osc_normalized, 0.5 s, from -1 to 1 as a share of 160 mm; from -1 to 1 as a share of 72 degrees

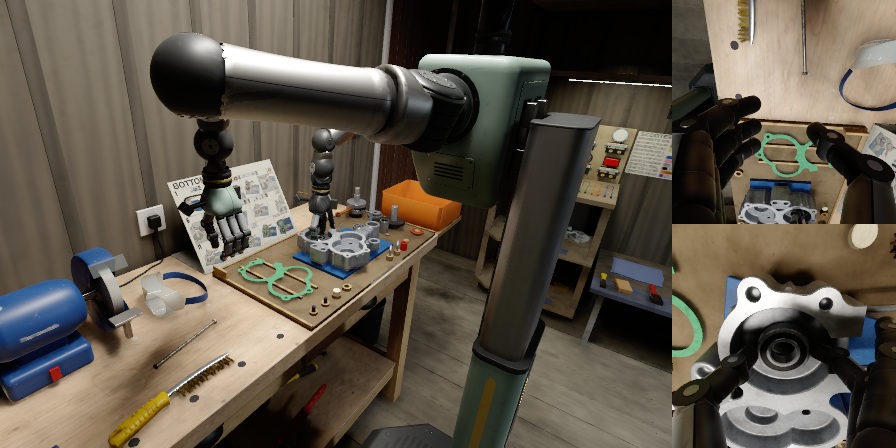R 525 -60 84, -2 5 -100, 34 -94 -6, 47, tips 0 -34 145, 23 86 142, 0 31 146, -23 88 141. L 451 371 232, -1 0 -100, 100 -1 -1, 42, tips 0 31 144, 23 -30 146, 0 -29 146, -23 -29 146. Base. Camera -198 833 632, 54 -74 -40, -80 -60 4

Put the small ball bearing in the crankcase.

[-0.001, 0.000, 0.003, 0.000, 0.000, 0.000, 0.15, 0.000, -0.028, 0.003, 0.000, 0.061, -0.042, 0.000, 0.039, 0.003, 0.000, 0.046, -0.036, 0.000, 0.000, 0.000, 0.000, 0.000, 0.000, 0.33, 0.000, 0.000, 0.000, 0.000, 0.000, 0.000, 0.000, 0.000, 0.000, 0.000, 0.000, 0.000, 0.000, 0.000, 0.000]
